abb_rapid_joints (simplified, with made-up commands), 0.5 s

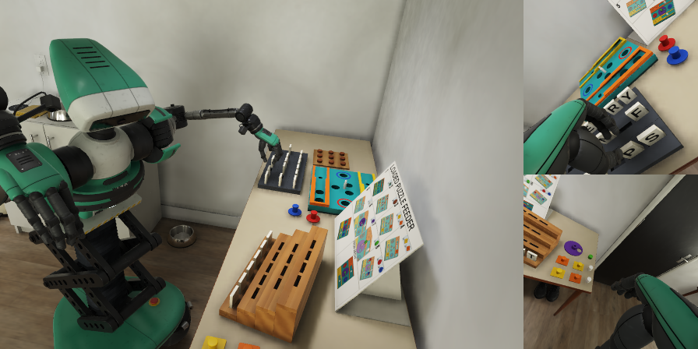R joints 32 114 25 107 112 -86 26, 437 -348 366, 0 0 -100, 100 0 0, 96, tips 15 -12 123, 21 106 124, 4 106 125, -13 107 122, -28 104 102. L joints 124 128 -93 124 72 -66 15, 365 563 99, 3 11 -99, -94 -33 -7, 20, tips 15 -29 125, 24 -64 126, 6 -65 125, -10 -40 66, -22 -39 59. Torso joints 131. Base. Camera 972 -601 755, -42 77 -48, 86 51 7
T_ROB_R: MoveAbsJ [31.9,114.4,25.4,107.0,112.5,-85.6,25.9], v10, fine, tool0;
T_ROB_R: g_MoveTo 96.0;
T_ROB_R: Set_thumb [14.9,-12.0,123.1];
T_ROB_R: Set_index [21.1,105.6,124.2];
T_ROB_R: Set_middle [3.9,106.3,125.3];
T_ROB_R: Set_ring [-12.6,106.7,121.6];
T_ROB_R: Set_little [-28.2,104.4,102.2];
T_ROB_L: MoveAbsJ [123.5,128.1,-93.0,124.1,71.7,-66.4,14.9], v10, fine, tool0;
T_ROB_L: g_MoveTo 20.1;
T_ROB_L: Set_thumb [14.6,-29.2,124.5];
T_ROB_L: Set_index [23.7,-63.9,125.7];
T_ROB_L: Set_middle [6.1,-64.6,125.4];
T_ROB_L: Set_ring [-9.8,-40.4,65.9];
T_ROB_L: Set_little [-21.6,-39.1,59.2];
Set_torso [131.1];
Set_base [0.0,0.0,0.0];

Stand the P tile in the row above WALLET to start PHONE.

T_ROB_R: MoveAbsJ [32.0,114.5,25.5,106.9,112.5,-85.7,25.8], v10, fine, tool0;
T_ROB_L: MoveAbsJ [122.7,129.1,-95.3,124.4,70.1,-63.5,15.4], v30, fine, tool0;
T_ROB_L: g_MoveTo 19.7;
T_ROB_L: Set_thumb [14.7,-29.0,124.6];
T_ROB_L: Set_index [23.7,-64.0,125.7];
T_ROB_L: Set_middle [6.1,-64.0,125.5];
T_ROB_L: Set_ring [-9.8,-40.2,65.4];
T_ROB_L: Set_little [-21.5,-38.6,59.5];
Set_base [0.0,0.2,0.0];
